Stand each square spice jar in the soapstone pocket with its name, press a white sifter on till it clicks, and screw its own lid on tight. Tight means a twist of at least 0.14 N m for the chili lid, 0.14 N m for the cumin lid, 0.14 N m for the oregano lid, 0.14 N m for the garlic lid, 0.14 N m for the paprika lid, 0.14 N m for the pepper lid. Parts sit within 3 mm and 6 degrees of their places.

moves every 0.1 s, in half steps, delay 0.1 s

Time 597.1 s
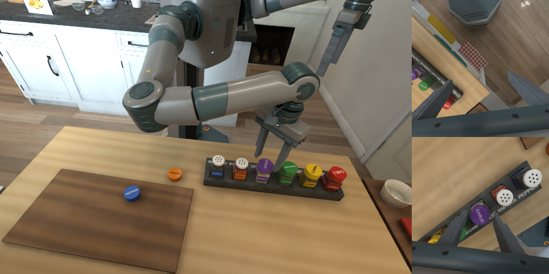C543 R551619357500600500434500575060e468570358 L605572421500600500566500575128e635516500

R368464512500382500500
R346498513500378500500
R340518515502378500500
R338530515502378502500
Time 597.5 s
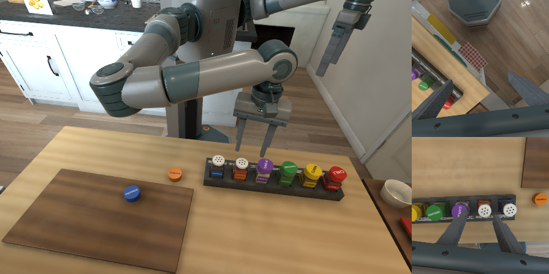C543 R534610358500600499402501521060e450562360 L605572421500600500566500575128e635517500

R338536515500378502500
R340542515500378502500
R342550515500378502500e348468581
R348564515500376502500
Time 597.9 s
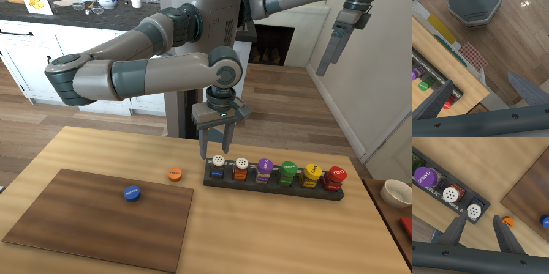C543 R508616360500600500410500456060e424561369 L605572421500600500566500575128e635517500

R366578512500378500500
R392590511500380500500
R424588508500392500500
R454576505500412500500
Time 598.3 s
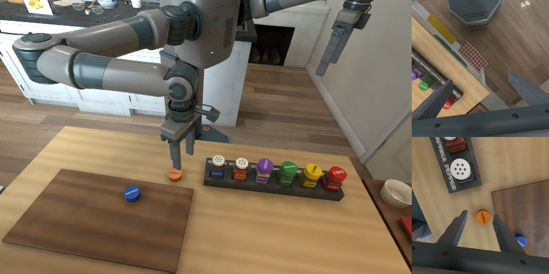C543 R486628362500600500458500409060e403555382 L605572421500600500566500575128e635517500

R476556503500440500500
R490532502500466500500
hold
hold
